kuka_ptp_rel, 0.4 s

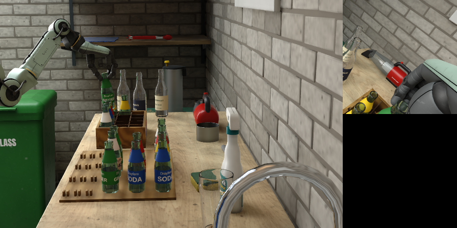R joints 19 28 105 -26 -88 28, 675 -292 1152, 17 -17 -97, 53 -81 23, 16, tips 20 36 148, 30 71 150, 8 72 149, -13 52 67. Torso joints 770. Base. Camera -1303 -1178 1466, 93 29 -22, 29 -96 -1

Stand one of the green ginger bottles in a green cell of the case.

PTP_REL {A1 0.10, A2 -0.54, A3 -0.51, A4 0.12, A5 0.94, A6 0.60}
GRIP(1.5)
